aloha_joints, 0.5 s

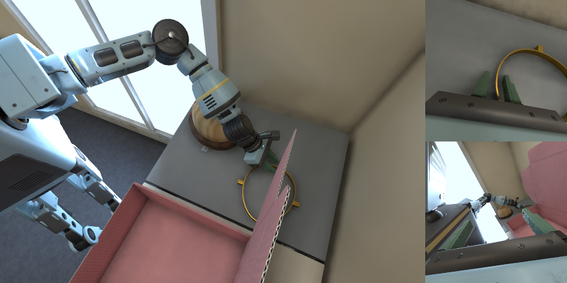R joints 74 33 -22 106 -50 75 -21, 395 -97 1323, -25 97 -7, 95 23 -21, 110. L joints 63 89 -86 84 -137 21 67, 420 708 866, 58 33 -74, 50 -87 0, 30. Torso joints 486. Base. Camera 583 386 1596, -44 25 -86, 58 81 -6
[1.106, 1.554, -1.496, 1.474, -2.395, 0.361, 1.175, 0.27, 1.290, 0.567, -0.376, 1.847, -0.873, 1.304, -0.366, 1.00, 0.486, 0.000, 0.000, 0.000]

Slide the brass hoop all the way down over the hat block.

[1.105, 1.554, -1.496, 1.474, -2.394, 0.361, 1.175, 0.00, 1.290, 0.567, -0.376, 1.847, -0.873, 1.304, -0.366, 1.00, 0.486, 0.000, 0.000, 0.000]
